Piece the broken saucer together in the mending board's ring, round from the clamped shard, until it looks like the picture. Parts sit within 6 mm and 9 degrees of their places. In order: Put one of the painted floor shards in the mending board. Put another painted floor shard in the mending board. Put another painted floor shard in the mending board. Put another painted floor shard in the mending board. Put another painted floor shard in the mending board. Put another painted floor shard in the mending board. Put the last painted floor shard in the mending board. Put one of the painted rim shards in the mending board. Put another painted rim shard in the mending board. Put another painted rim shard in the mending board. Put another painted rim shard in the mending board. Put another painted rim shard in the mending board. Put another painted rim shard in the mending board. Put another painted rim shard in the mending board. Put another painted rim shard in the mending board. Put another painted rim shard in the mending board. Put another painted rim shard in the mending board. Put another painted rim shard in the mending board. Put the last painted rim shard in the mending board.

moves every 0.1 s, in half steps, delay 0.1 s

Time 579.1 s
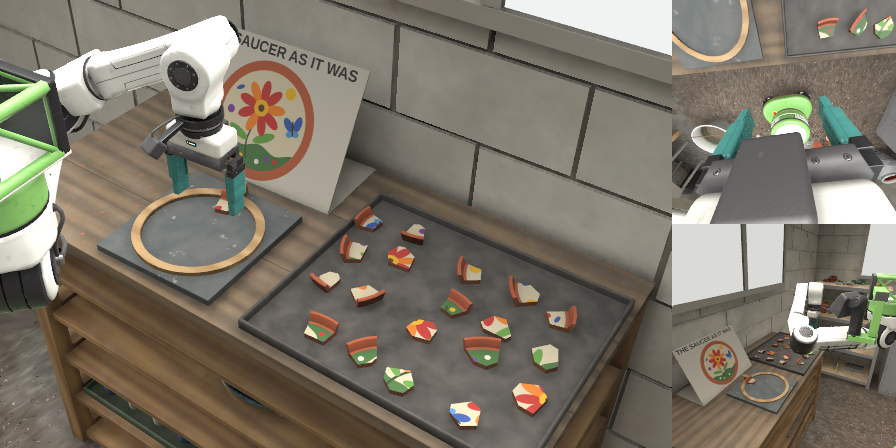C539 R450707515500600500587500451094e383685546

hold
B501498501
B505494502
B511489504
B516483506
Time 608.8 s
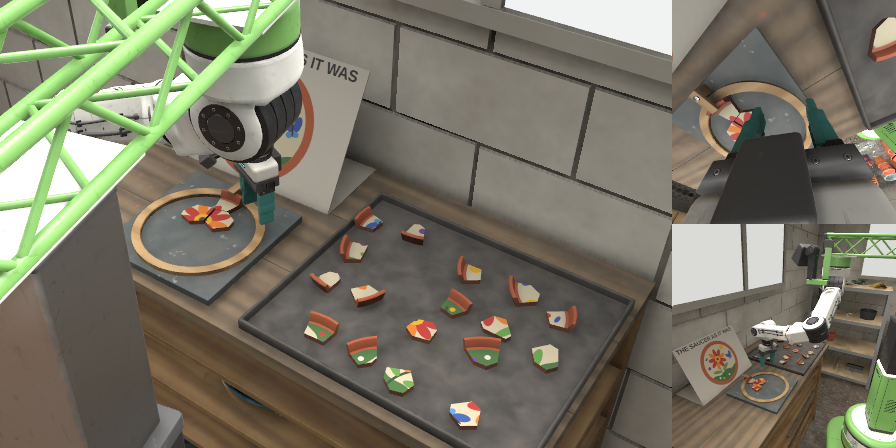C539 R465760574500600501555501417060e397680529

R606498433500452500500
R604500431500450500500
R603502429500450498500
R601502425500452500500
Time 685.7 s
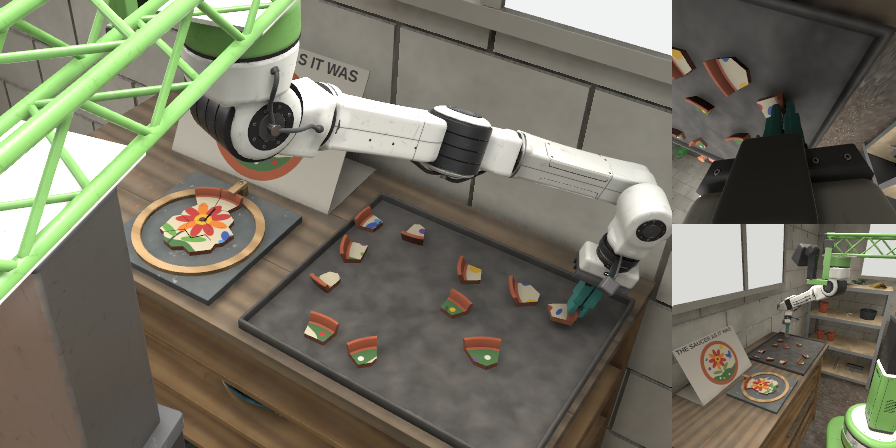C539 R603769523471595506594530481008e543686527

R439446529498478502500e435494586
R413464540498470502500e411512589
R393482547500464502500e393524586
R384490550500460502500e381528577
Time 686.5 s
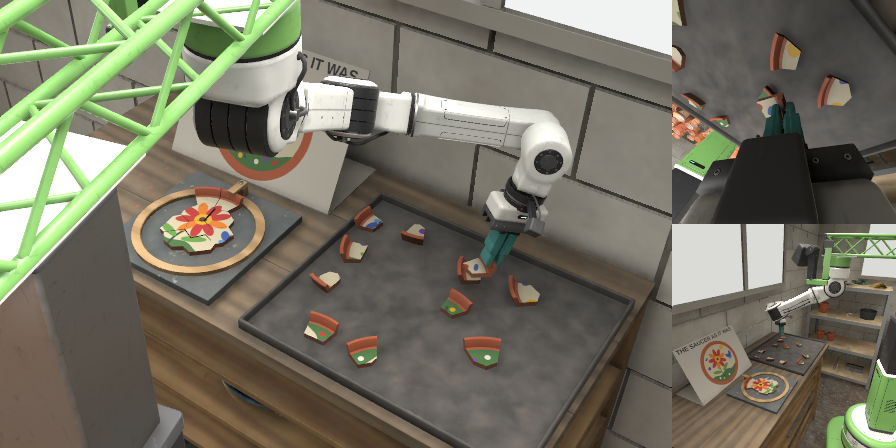C539 R564758541472596492592529525008e503691559

R384496550500460502500e373492532
R384496552498460502500e372492522
R384496552498460500500e370500506
R384498550500460500500e372504492
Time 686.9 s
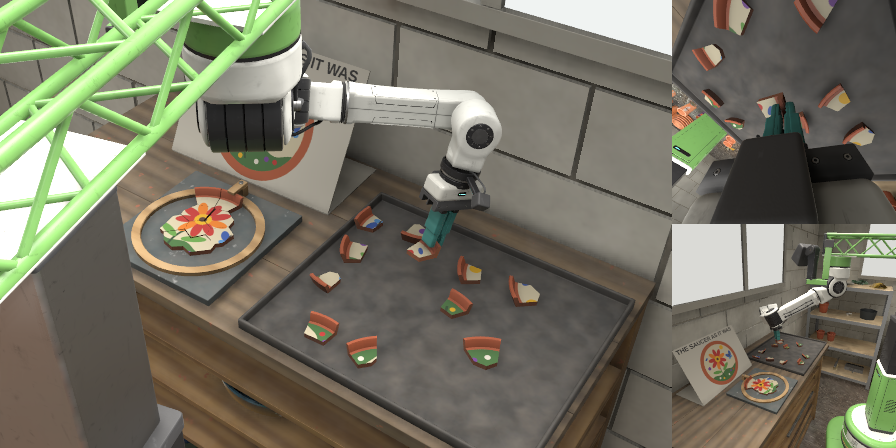C539 R539757552475595484581530551008e475691565

R386498550500462502500e376502481
R386500550500462502500e383498474
R386500550498462502500e389496469
R386498552498462500500e396494464
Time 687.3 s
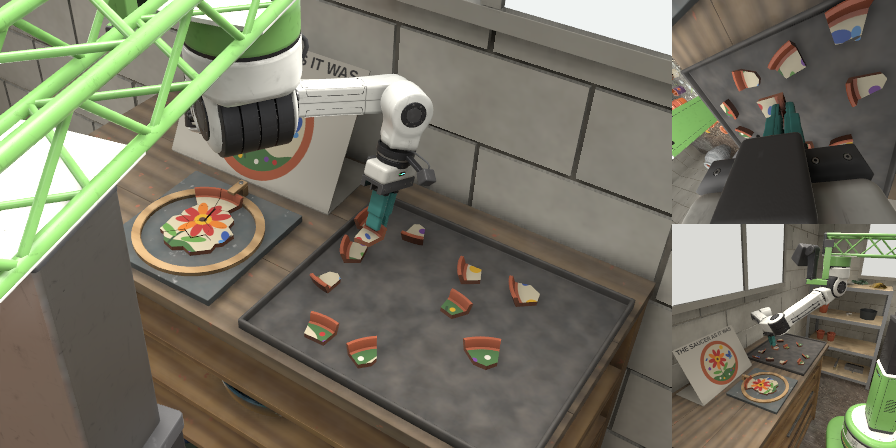C539 R514757563480595478563530572008e448692561

R386500552500460500500e403492459
R386500550500460502500e411490456
R386502550500462502500e421490454
R386502550500462500500e431490455
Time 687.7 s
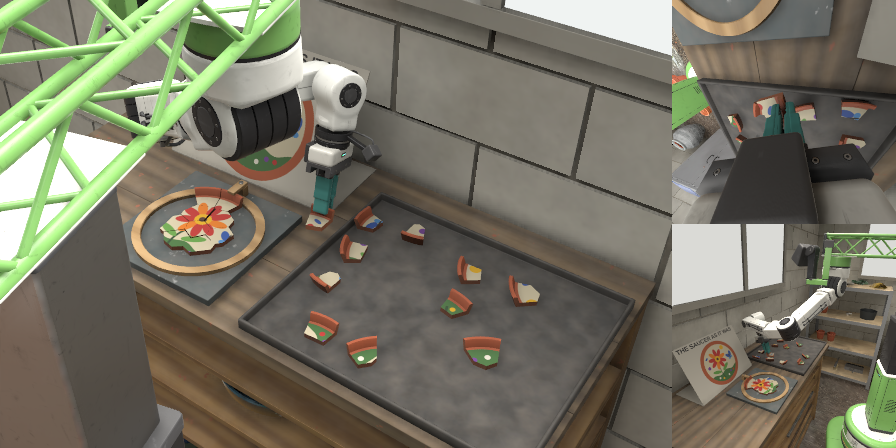C539 R489757574488595472539530587008e426690553

R386502550500462500500e440488458
R388502550500462502500e448488461
R388504552502462502500e459490465
R386504552502462500500e466490470
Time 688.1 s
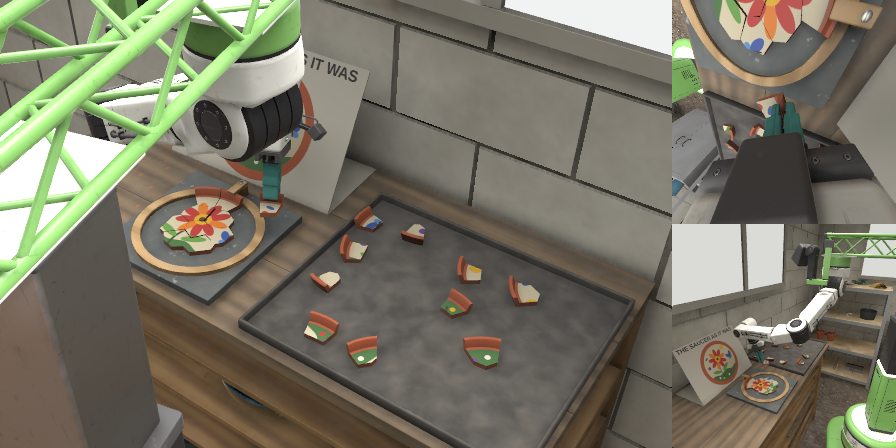C539 R468758584495595470516531594008e413688543

R386504550500462500500e473488480
R386506550500460502500e480488489
R388506550500462502500e490488497
R391506547500464500500e497488505
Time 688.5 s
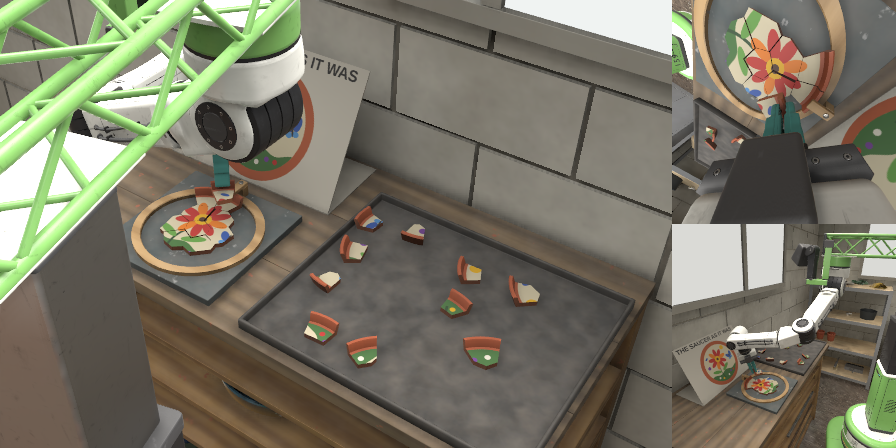C539 R440759596505595470484530594008e407686539

R399508544502466500500e502486512
R422518537502474502500e512498514
R449528525500482502500e522508515
R475528511500490502500
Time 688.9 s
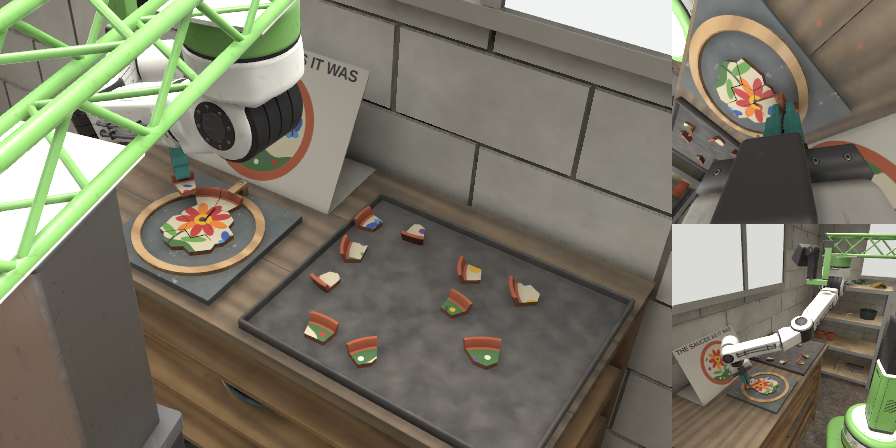C539 R420762605512595472463531588008e408684541

R492520503
R500512500
hold
hold
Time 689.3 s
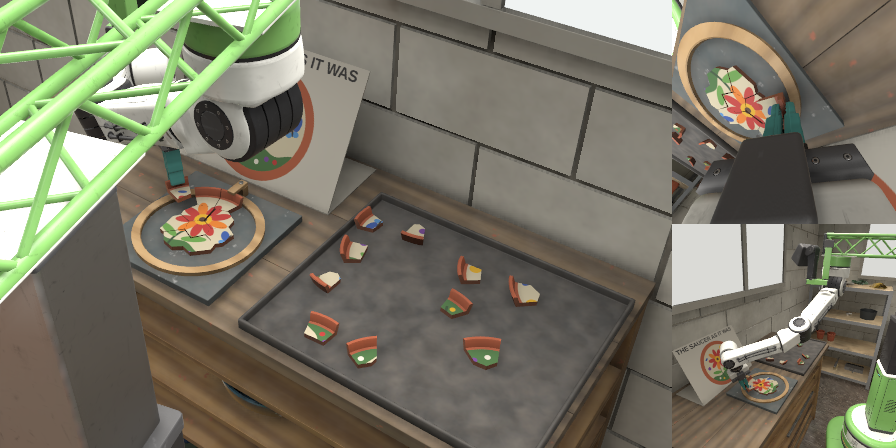C539 R418766606512595472461530587008e410686543

R502498500
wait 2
R502500500502500502500
R504504499506500503500
R504508497511502505500
